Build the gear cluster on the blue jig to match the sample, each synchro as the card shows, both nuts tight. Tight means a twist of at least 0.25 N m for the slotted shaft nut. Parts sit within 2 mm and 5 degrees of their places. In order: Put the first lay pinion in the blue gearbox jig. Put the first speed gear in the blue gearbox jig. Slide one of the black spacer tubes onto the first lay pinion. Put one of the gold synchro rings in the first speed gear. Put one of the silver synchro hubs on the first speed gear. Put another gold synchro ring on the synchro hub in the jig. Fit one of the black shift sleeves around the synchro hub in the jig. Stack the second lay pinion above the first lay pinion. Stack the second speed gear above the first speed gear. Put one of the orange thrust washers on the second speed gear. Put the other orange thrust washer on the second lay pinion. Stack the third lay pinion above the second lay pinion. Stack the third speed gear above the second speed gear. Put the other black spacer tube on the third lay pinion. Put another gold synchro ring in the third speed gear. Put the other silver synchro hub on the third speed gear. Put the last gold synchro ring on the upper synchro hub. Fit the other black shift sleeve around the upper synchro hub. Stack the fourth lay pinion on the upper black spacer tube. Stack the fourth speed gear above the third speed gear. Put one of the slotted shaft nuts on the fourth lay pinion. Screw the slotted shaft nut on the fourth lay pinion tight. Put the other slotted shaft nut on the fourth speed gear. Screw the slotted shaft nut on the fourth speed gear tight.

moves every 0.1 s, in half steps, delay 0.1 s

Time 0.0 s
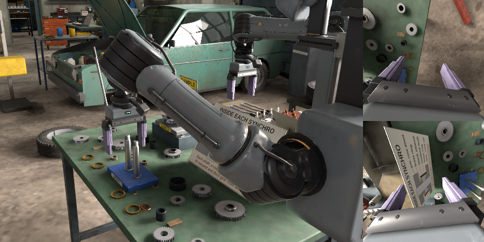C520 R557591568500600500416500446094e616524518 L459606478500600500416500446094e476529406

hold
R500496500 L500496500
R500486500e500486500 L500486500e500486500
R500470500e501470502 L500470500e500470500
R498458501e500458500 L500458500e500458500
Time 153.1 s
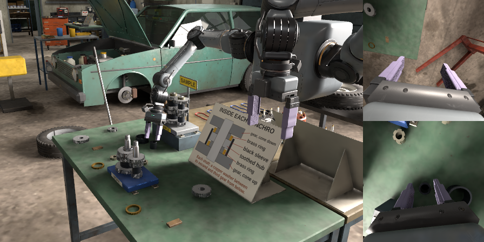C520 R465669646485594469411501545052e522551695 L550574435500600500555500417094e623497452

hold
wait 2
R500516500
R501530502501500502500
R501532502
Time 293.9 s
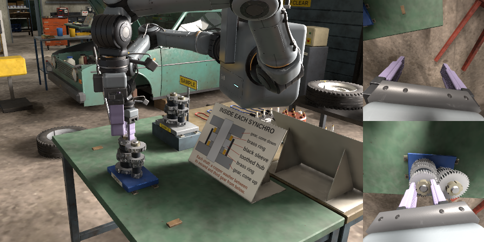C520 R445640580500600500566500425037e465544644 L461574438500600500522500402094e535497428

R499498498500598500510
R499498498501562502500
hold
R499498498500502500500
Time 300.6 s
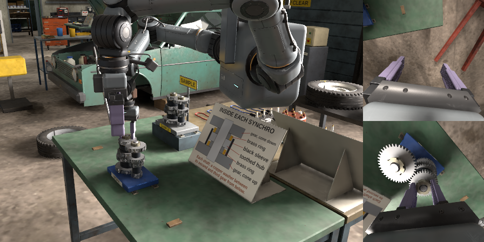C520 R445640580500600500402500521037e464538642 L461574438500600500522500402094e535497428

R502500499500604500500
R502500499500606500500
R502500499500606500500e501510504
R502500499500604500500
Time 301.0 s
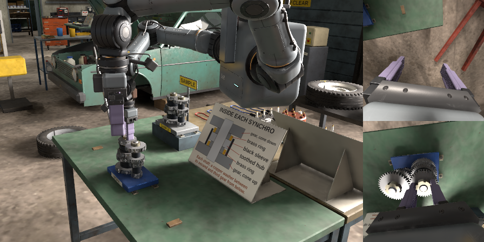C520 R445640580500600500447500585037e464541644 L461574438500600500522500402094e535497428

R502500499500604500500
R502500499500604500500
R502500499500604500500
R501500497500604500500e499494496
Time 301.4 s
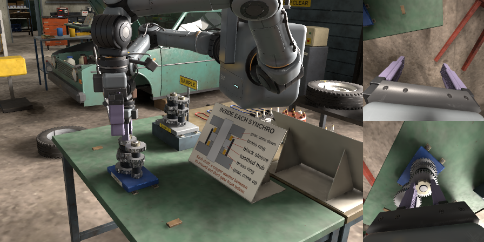C520 R445640580500600500523500597037e465544645 L461574438500600500522500402094e535497428

R501500497500604500500e498484494
R501498497500604500500
R501498497500606500500
R501498497500606500500e499494496
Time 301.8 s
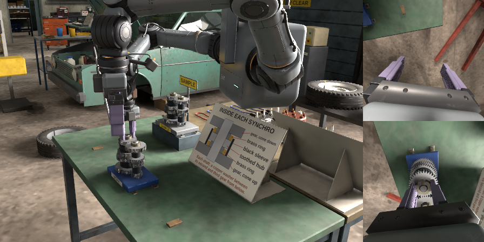C520 R445640580500600500585500552037e465544645 L461574438500600500522500402094e535497428

R501498497500604500500e498484494
R501498497500604500500
R501498497500604500500
R501498497500604500500e499494498
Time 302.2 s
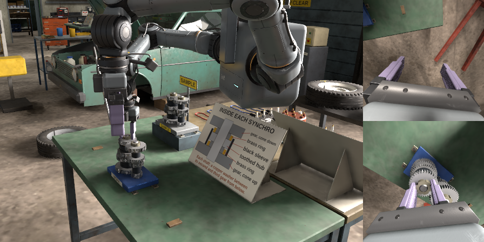C520 R445640580500600500597500475037e465544644 L461574438500600500522500402094e535497428

R501498497500606500500e499486496
R501498497500606500500
R499498498500604500500
R499498498500596500510e501508502
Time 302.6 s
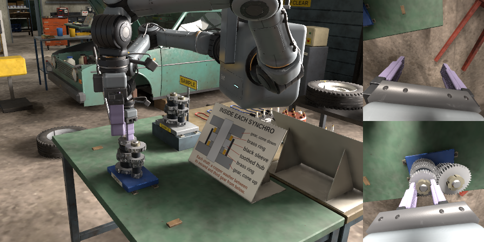C520 R445640580500600500550500413037e465544644 L461574438500600500522500402094e535497428

R499498498500560500500
R499498498500522500500
hold
hold
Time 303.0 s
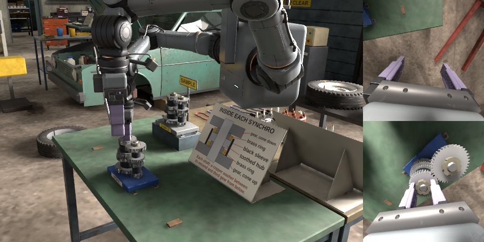C520 R445640579500600500505500400045e465545645 L461574438500600500522500402094e535497428

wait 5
R501500502
hold
hold
hold
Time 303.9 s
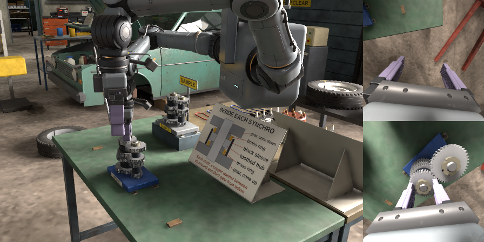C520 R445640580500600500505500400047e465545645 L461574438500600500522500402094e535497428

R500500500500456500500
R500500500500412500500
R500500500500396500500e499484496
R500500500500396500500
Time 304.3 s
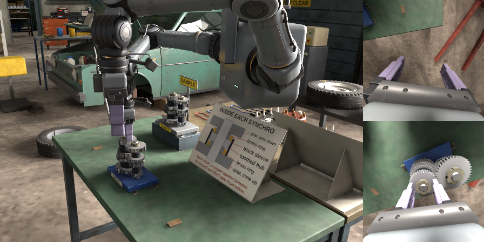C520 R445640580500600500555500416047e465544644 L461574438500600500522500402094e535497428

R500500500500396500500
R502500499500396500500e499484498
R500500500500394500500
R499498498500394500500
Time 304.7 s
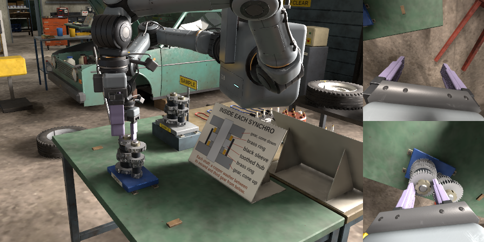C520 R445640580500600500596500470047e464541644 L461574438500600500522500402094e535497428

R500500500500396500500e500482494
R500500500500396500500
R500500500500396500500
R500500500500396500500
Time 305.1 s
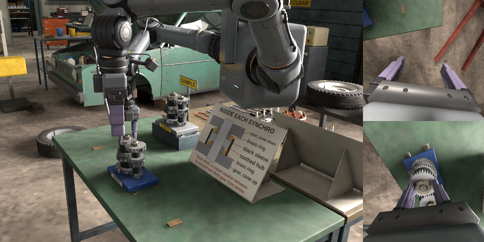C520 R445640580500600500588500548047e464538642 L461574438500600500522500402094e535497428

R500500500500396500500e500482494
R500500500500396500500
R500498500500396500500
R500500500500396500500e500480496
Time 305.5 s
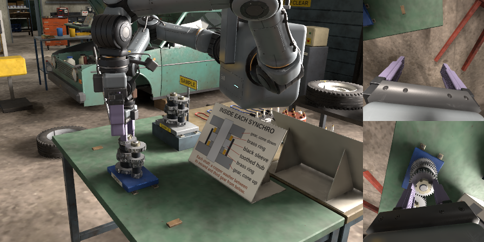C520 R445640580500600500527500596047e464535641 L461574438500600500522500402094e535497428

R500500500500396500500e500488496
R500500500500396500500e501502502
R500500500500396500500
R500500500500394500500e499500498
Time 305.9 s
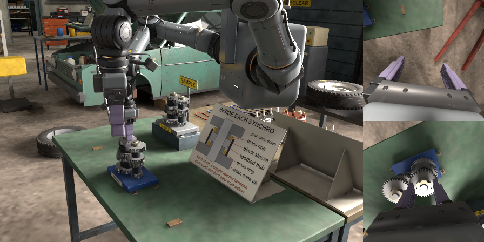C520 R445640580500600500451500587047e464533640 L461574438500600500522500402094e535497428

R500500500500396500500e500502500
R500500500500396500500
R500500500500396500500e500502500
R500498500500396500500e500508506
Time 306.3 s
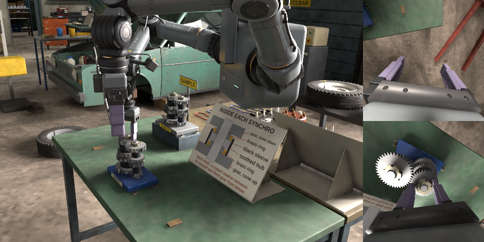C520 R445640580500600500403500525047e464532640 L461574438500600500522500402094e535497428

R501500502500394500500
R498500501500396500500
R500500500500396500500e500504500
R500500500500396500500
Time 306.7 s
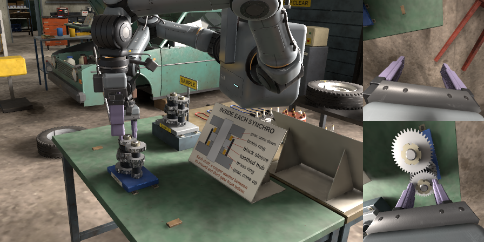C520 R445640580500600500420500440047e464533640 L461574438500600500522500402094e535497428

R500502500502396499500
R500500500500402500500
R500498500500438500500
hold
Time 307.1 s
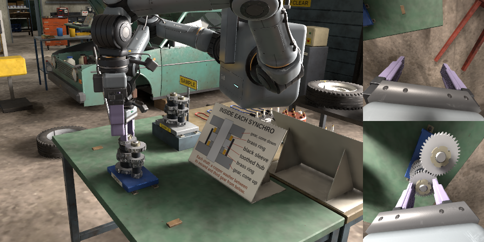C520 R445640580500600500470500404047e464531639 L461574438500600500522500402094e535497428

hold
R500500500500500500460
R500500500500500500460
R500500500500500500460
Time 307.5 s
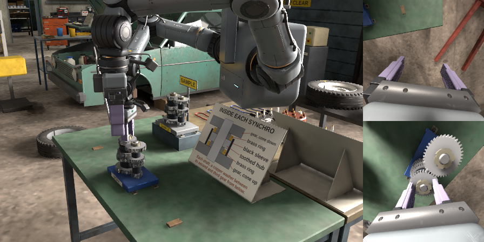C520 R445640580500600500474500403047e464531639 L461574438500600500522500402094e535497428

R500500500500500500460
R500500500500500500490
R500500500500500500490
R500500500500500500490
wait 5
R500500500500544500500
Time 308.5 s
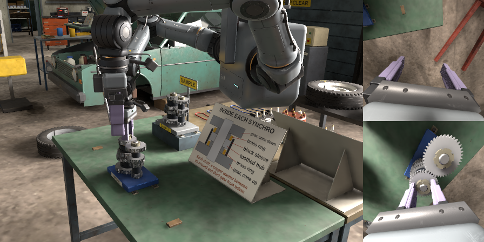C520 R445640580500600500474500403037e464531639 L461574438500600500522500402094e535497428

R500500500499590498500e500512506
R500500500499604498500
R500500500500604500500
R500500500500604500500
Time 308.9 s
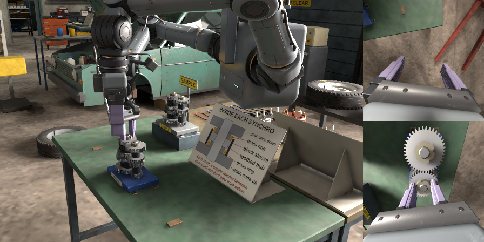C520 R445640580500600500423500437037e464533640 L461574438500600500522500402094e535497428

R501500502500604500500
R501500502500604500500e501512504
R501500502500604500500
R503500501500606500500
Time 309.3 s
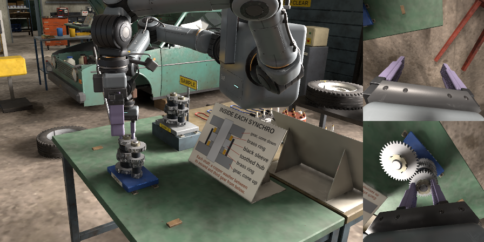C520 R445640579500600500401500511037e464537642 L461574438500600500522500402094e535497428

R503500501500606500500
R503500501500604500500e501512502
R503500501500604500500
R503500501500604500500
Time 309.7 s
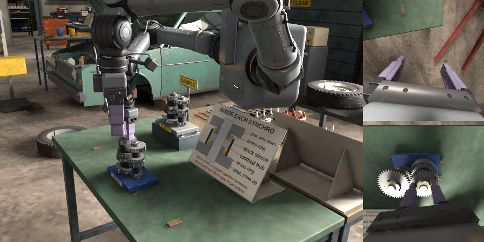C520 R445640580500600500438500579037e465540644 L461574438500600500522500402094e535497428

R503500501500604500500
R503500501500604500500e500512500
R504500500500604500500
R504500499499606498500e500504500
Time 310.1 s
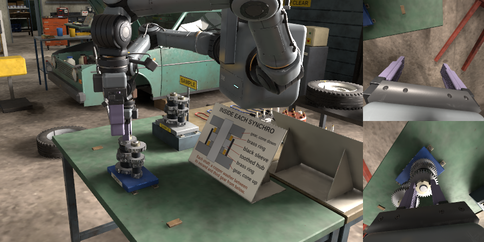C520 R445640580499600500513500599037e465544645 L461574438500600500522500402094e535497428

R504500499499604498500e499488496
R504500499500604500500
R504500499500604500500
R504500499499604498500e501506502
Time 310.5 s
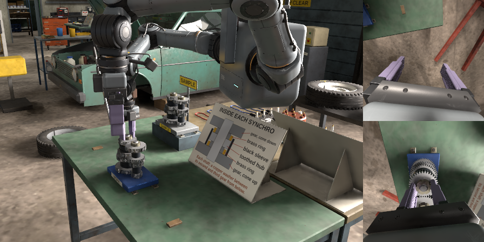C520 R445640580499600500580500560037e465544644 L461574438500600500522500402094e535497428

R502500499498604501500e500486500
R502498499498606501500
R501498497500606500500
R501498497500604500500e499498498
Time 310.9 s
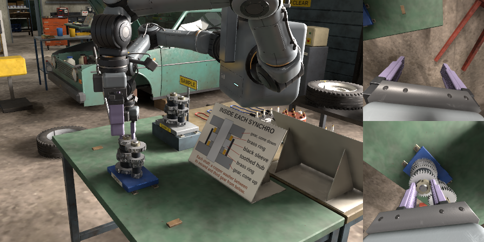C520 R445640580500600500599500484037e465544645 L461574438500600500522500402094e535496428

R501498497500604500500e499484496
R501498497498604501500
R501498497500604500500
R500498500500604500500e501510504
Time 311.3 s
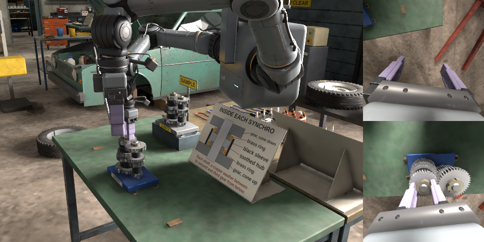C520 R445640580500600500558500419037e465544644 L461574438500600500522500402094e535497428

R500498500500598500510
R500498500500560500500
R500498500500522500500
hold
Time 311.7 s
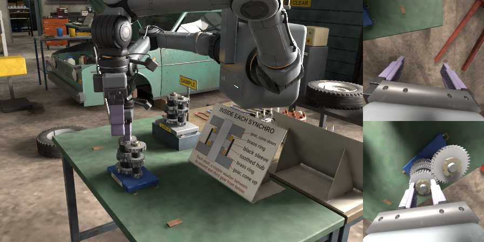C520 R445640580500600500506500400044e465546645 L461574438500600500522500402094e535497428

hold
hold
R500500500500456500500
R500500500500412500500e499486496
R500500500500396500500
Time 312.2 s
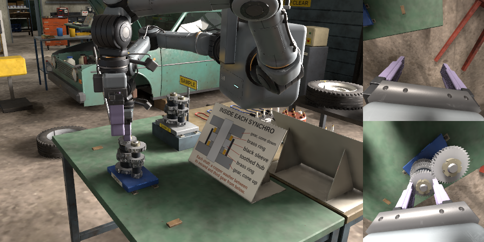C520 R445640580500600500518500402047e465546645 L461574438500600500522500402094e535497428

R500500500500396500500
R500500500500396500500e499484498
R500500500500396500500
R499500498500398500500
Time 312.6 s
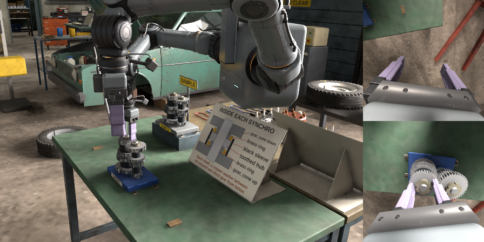C520 R445640580500600500583500444047e465543644 L461574438500600500522500402094e535497428

R500500500500398500500e499484498
R500500500500396500500
R500500500500396500500
R500500500500398500500e500484496
